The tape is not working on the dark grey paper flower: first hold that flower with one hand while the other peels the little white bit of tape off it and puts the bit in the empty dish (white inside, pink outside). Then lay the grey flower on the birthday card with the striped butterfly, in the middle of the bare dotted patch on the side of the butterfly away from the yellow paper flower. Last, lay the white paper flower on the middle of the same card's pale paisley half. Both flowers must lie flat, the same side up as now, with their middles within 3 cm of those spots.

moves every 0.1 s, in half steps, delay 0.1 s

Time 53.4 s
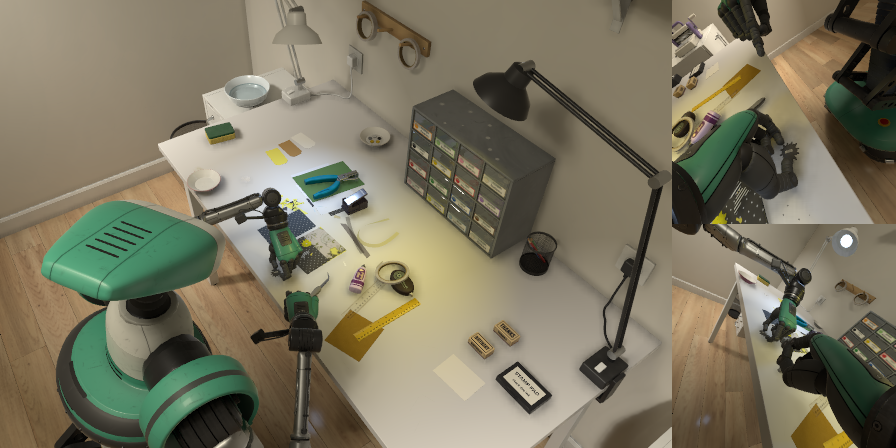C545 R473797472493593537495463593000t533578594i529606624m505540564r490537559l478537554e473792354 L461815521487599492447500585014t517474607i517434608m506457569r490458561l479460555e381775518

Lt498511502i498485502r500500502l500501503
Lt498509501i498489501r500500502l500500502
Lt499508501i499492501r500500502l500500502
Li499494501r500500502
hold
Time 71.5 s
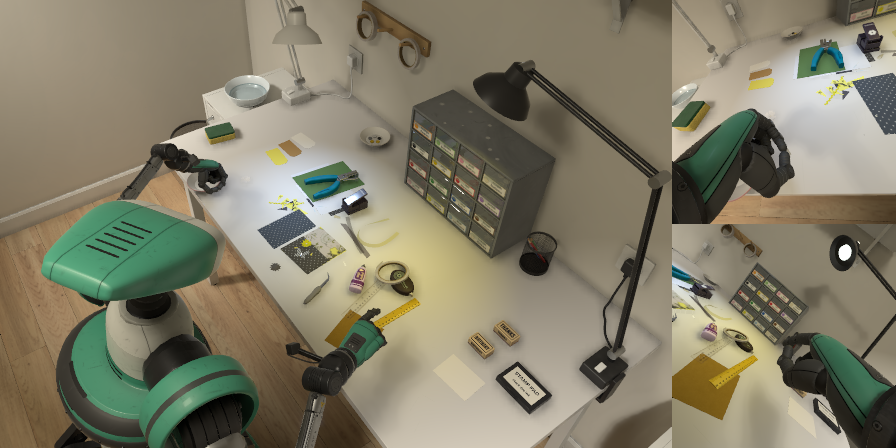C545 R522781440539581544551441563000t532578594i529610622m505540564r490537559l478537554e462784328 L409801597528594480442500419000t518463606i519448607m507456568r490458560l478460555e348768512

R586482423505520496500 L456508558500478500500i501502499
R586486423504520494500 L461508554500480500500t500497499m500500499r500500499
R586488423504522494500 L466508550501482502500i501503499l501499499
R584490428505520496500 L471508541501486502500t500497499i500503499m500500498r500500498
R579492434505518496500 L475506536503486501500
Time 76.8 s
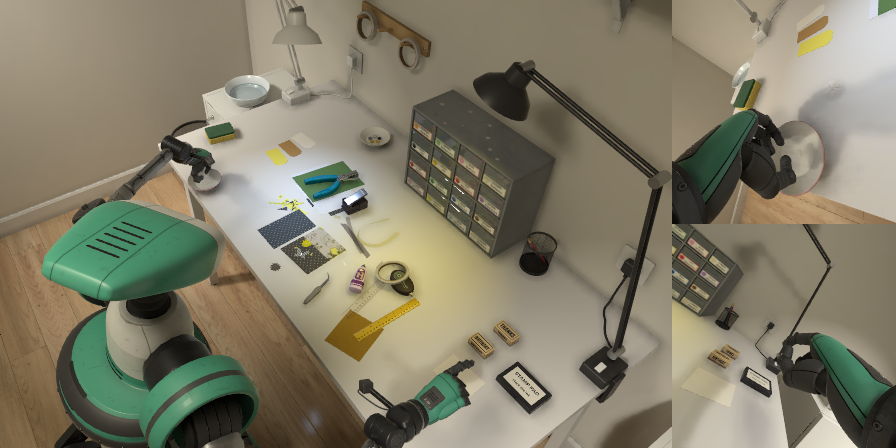C545 R561776407556574536562433541000t532578594i529610622m505540564r490537559l478537554e462778321 L396805617494600503462500407007t517469606i518436608m506458573r490461565l479461559e349759519

Lm500499501
hold
hold
L503488497t500506500i500495499
L508476488502502499500t499511501i499489499
L522466468508508499500t499511502
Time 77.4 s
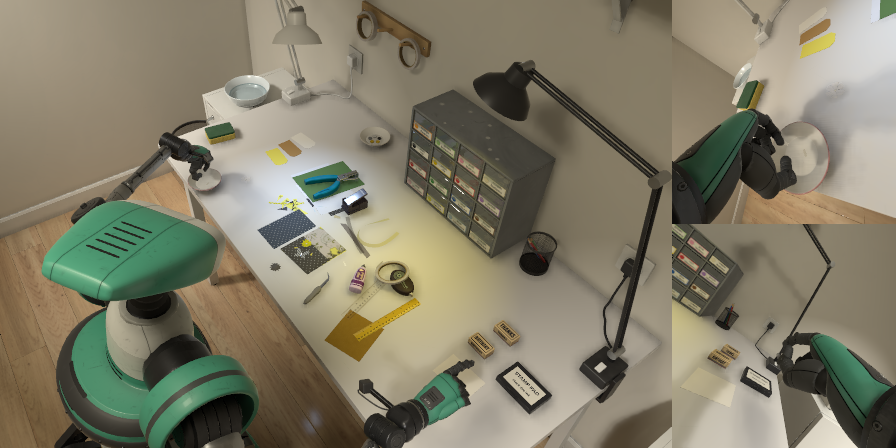C545 R561776407556574536562433541000t532578594i529610622m505540564r490537559l478537554e462779321 L396804617494600502462500407009t517470606i517435608m506457574r491460566l479461560e349759519

L536464445516514496500t499507500
L547468428529522493500
L548476419541526490500
L549484412548526490500
L555488410547526488500
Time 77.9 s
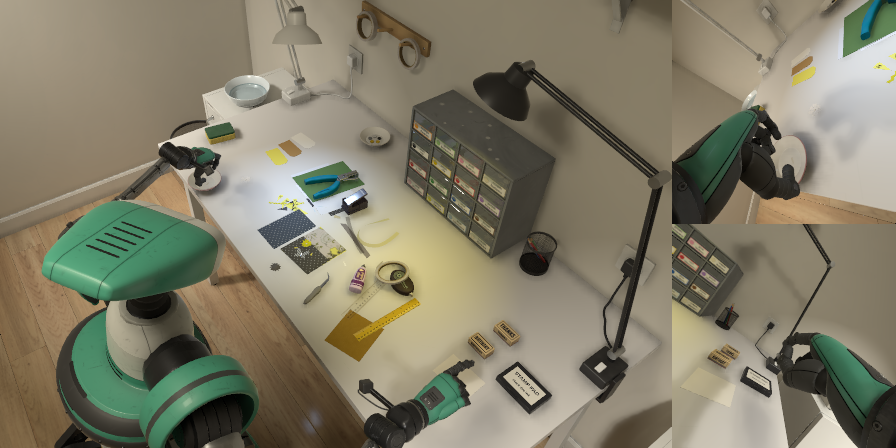C545 R561776407556574536562433541000t532578594i529610622m505540564r490537559l478537554e462779321 L406795602501596527449523417025t516481606i517425607m506457574r491460566l479461560e339770502

L561492403542528488500
L564494400538528487500
L568496394527528487500
L571500392517530489500
L572502394502530493500
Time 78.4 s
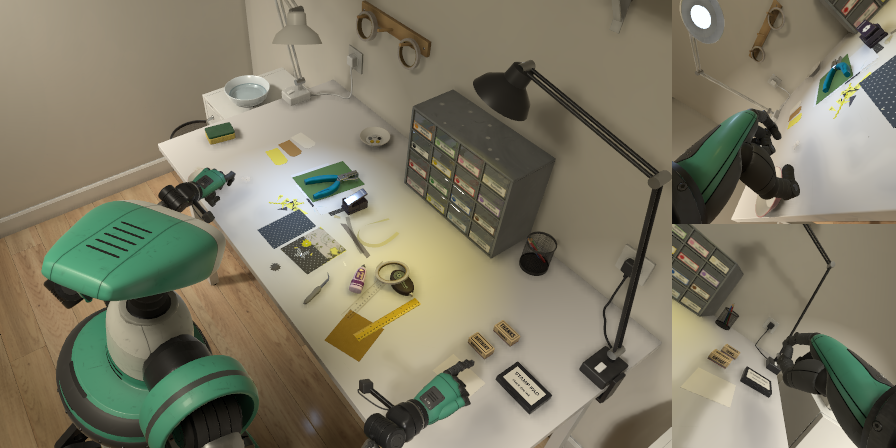C545 R561776407556574536562433541000t532578594i529610622m505540564r490537559l478537554e462779321 L420793581517583553438551441025t516481606i517425607m506457574r491460566l479461560e336780484

L571504397488530496500
L571506401475530503500
L567510407465530509500
L563512415459528516500
L562514422454526520500
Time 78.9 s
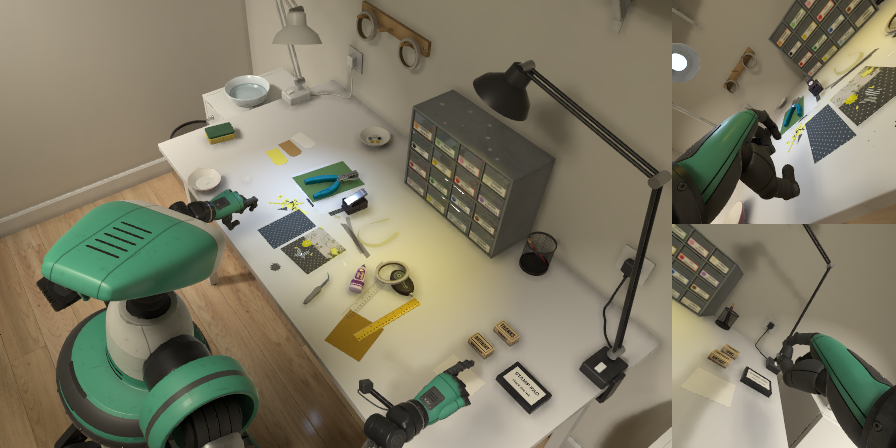C545 R561776407556574536562433540000t532578594i529610622m505540564r490537559l478537554e462779321 L439794552529590534423543453025t516481606i517425607m506457574r491460566l479461560e333775488

L556516430454526525500e532454608
L551520439453524529500
L545522446459524527500
L539526452466522524500
L530532460476516516500
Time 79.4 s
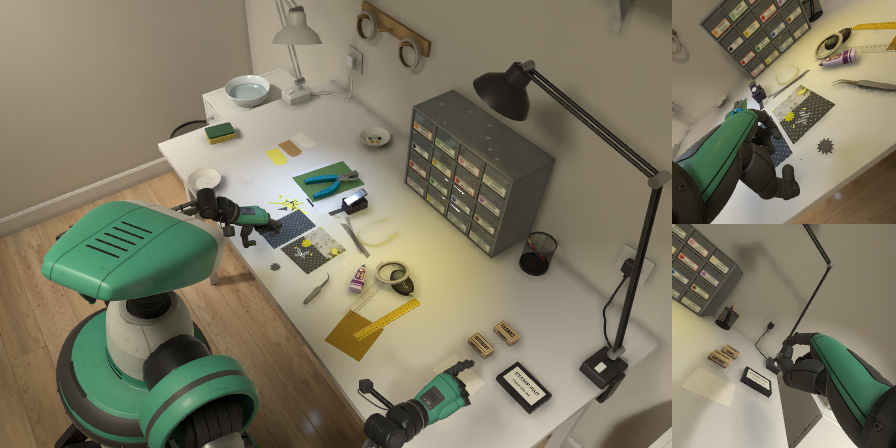C545 R561776407556574536562433541000t532578594i529610622m505540564r490537559l478537554e462779321 L452800534511599494408508462025t516481606i517425607m506457574r491460566l479461560e344765512

L522534470488510507500
L514530481
L507522491498502501500
L503512497
L502506499500500500500
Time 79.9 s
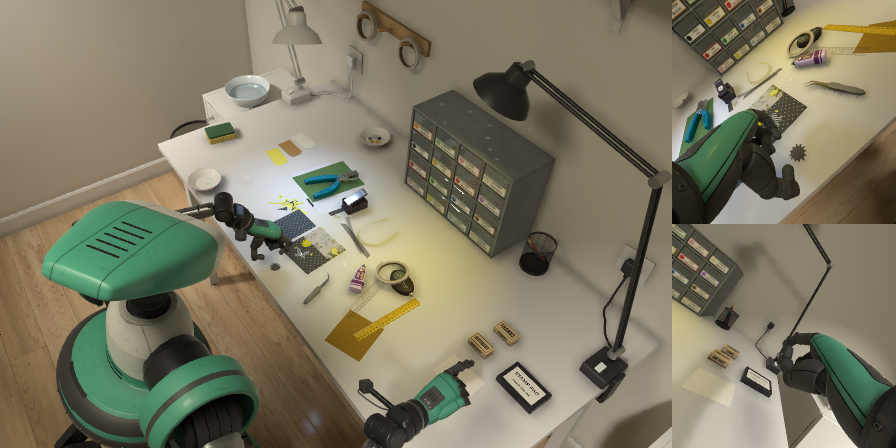C545 R561776407556574536562433540000t532578594i529610622m505540564r490537559l478537554e462779321 L456807528504599485405499468025t516481606i517425607m506457574r491460566l479461560e348766514

L500500500
hold
hold
hold
L504506499500498500500t500498500i500502500
L505514496
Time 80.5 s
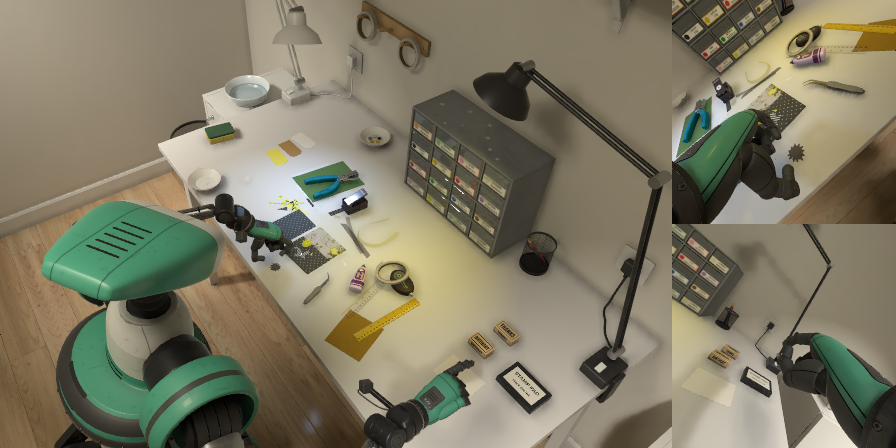C545 R561776407556574536562433541000t532578594i529610622m505540564r490537559l478537554e462778321 L456807528505599485405500468025t516481606i517425607m506457574r491460566l479461560e348766514

L506522493500494500500
L508526493500494500500i500501500
L507522495499494498500t500497499i500503499m500500497r500500498l500500498
L504516499500496500500t500501500i500500501m500500501r500500501l501500500
L500514500t500501500m500500501l500500501
